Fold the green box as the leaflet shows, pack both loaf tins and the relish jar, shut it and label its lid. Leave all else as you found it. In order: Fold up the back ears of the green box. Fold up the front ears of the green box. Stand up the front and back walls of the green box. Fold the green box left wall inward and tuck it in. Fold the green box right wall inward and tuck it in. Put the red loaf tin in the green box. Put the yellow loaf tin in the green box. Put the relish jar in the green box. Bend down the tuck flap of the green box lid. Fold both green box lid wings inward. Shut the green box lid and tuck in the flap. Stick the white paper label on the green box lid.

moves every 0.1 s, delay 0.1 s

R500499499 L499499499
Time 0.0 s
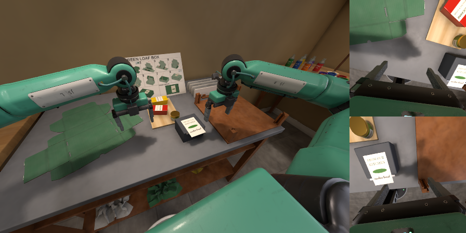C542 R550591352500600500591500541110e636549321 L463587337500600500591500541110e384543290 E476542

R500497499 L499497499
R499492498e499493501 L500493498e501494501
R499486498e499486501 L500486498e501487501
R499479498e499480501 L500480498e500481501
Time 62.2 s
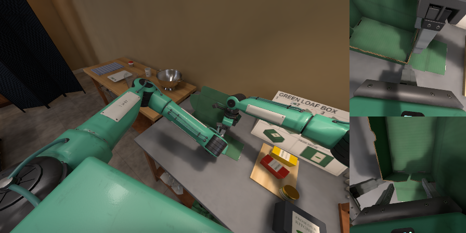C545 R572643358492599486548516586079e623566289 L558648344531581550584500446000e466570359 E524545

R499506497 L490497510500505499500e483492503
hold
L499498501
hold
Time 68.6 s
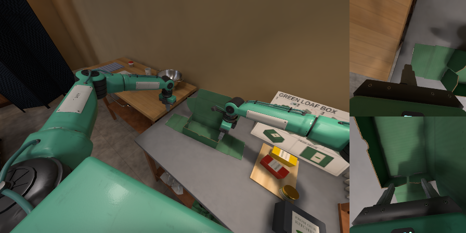C545 R573645359500600500550500587075e626564287 L489646412500600500586500449000e419562358 E524545

L499536499
L501524499
L504511497
L507504495
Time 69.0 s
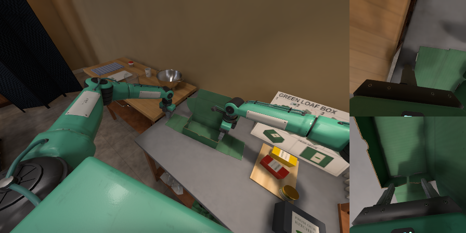C545 R573646358500600500550500587075e626564287 L488662412500600500586500449000e422570358 E524545

L509503494
L511502493499500499500
L510498494498500497500
L508493495496500494500
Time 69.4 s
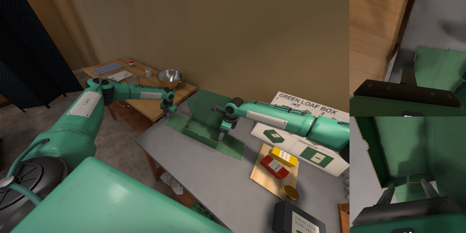C545 R574646359500600500549500587075e626564287 L490662411500600500586500450000e423570358 E524545

L507487495493500489500
L510483493491500486500e490503497
L513481492492500487500e493501498
L516480490495501491500e496497499
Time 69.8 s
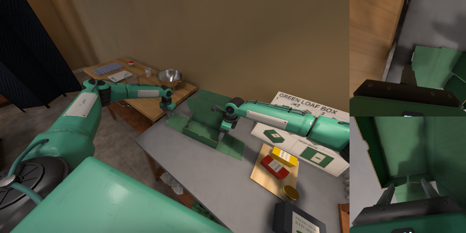C545 R573645358500600500549500587075e626564287 L492658409512599493586486451000e419570357 E524545

L521481488499501498500
L525485486502501504500
L529492484504500508500
L531497483506500508500
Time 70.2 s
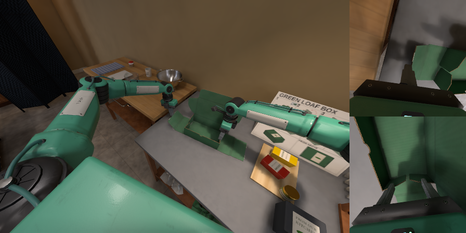C545 R574645358501600500550500587075e627564287 L497650407516598491585482451000e420567358 E524545

L528494486511500506500
L522482491517500503512
L518478491518499498500e497481500
L516480490516499493530e491484498
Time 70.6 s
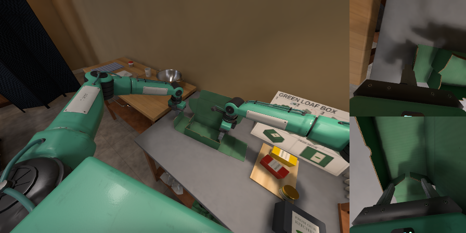C545 R573645358500600500549500587075e626564287 L507646402506600507586498449000e425562359 E524545

L516484490514500491500e491492498
L516488490514500492520
L516493490512500492500
L516496490510501493500
